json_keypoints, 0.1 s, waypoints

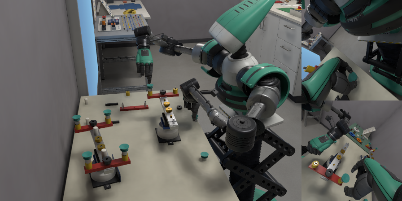R 448 -128 229, 1 3 -100, 17 98 3, 30, tips 15 16 124, 15 78 125, 6 43 74, -10 40 66, -22 39 59. L 269 6 68, 0 0 -100, 50 87 0, 7, tips 15 -32 124, 17 -64 125, 7 -44 66, -10 -40 58, -21 -40 53. Base. Camera 788 1196 786, -23 -87 -44, -96 27 -3
{"right": {"points": [446.0, -131.3, 349.1, 443.5, -152.0, 228.4, 451.9, -103.1, 230.0], "thumb": [15.2, 15.7, 124.1], "index": [14.9, 77.6, 125.3], "middle": [6.3, 43.2, 73.9], "ring": [-9.5, 40.1, 65.6], "little": [-21.7, 39.4, 59.3]}, "left": {"points": [268.2, 6.3, 188.2, 275.4, 17.6, 68.2, 262.0, -5.9, 68.2], "thumb": [14.8, -32.0, 123.8], "index": [16.8, -64.3, 124.9], "middle": [6.6, -43.8, 66.2], "ring": [-9.7, -40.5, 58.1], "little": [-21.4, -40.3, 52.8]}, "base": [0.0, 0.0, 0.000]}

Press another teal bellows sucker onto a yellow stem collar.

{"right": {"points": [467.7, -204.5, 339.4, 465.0, -225.4, 218.6, 473.9, -175.6, 220.4], "thumb": [14.6, 15.4, 124.0], "index": [15.0, 78.6, 125.2], "middle": [6.3, 43.2, 74.0], "ring": [-9.6, 40.1, 64.6], "little": [-21.3, 39.3, 59.1]}, "left": {"points": [280.9, -17.5, 276.6, 286.2, -10.0, 156.5, 274.3, -26.1, 156.7], "thumb": [19.5, -64.1, 109.4], "index": [21.1, -33.1, 109.9], "middle": [6.6, -44.8, 63.1], "ring": [-9.7, -40.9, 57.0], "little": [-21.2, -40.8, 51.8]}, "base": [0.5, 0.4, 0.000]}
